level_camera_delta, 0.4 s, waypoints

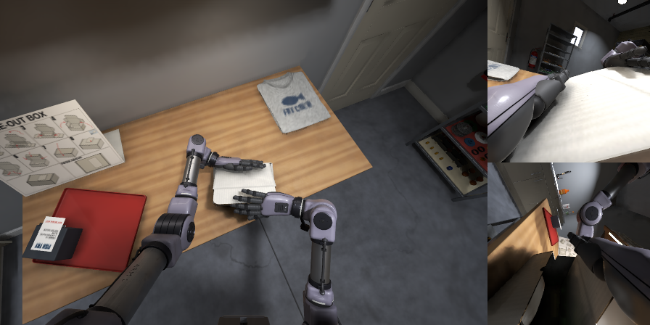R 48 672 130, -48 67 56, -87 -37 -31, 30, tips 56 104 74, 30 143 97, 5 154 101, -20 145 98, -44 122 85. L -1 732 201, 49 47 -73, -87 26 -41, 29, tips 55 -104 74, 30 -143 97, 5 -153 103, -21 -149 92, -44 -122 85. Base. Head 0 69. Camera 808, 0 93 36, 100 0 0

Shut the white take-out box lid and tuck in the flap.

R498546509509500500499t499500500i500500500m500500501r500500500l500500500 L500510496511500500501t500500500i500500500m500498496r501507508l500500500 B500500500 E501500
